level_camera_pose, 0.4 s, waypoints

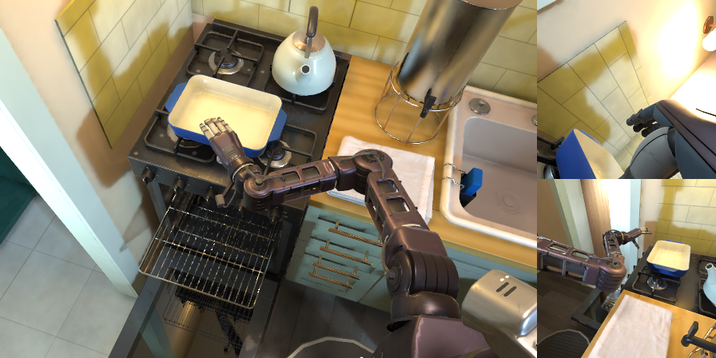R -79 839 607, -34 67 67, -43 -74 52, 81, tips 13 -10 103, 18 88 104, 3 89 105, -11 89 102, -24 88 86. Camera 1869, 6 85 52, 100 -7 0
R480710402466567567457426552081t500500500i500500500m500500500r500500500l500500500

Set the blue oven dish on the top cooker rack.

R480716406483566573472426561060t500514501i500487501m500487500r500486500l500491504
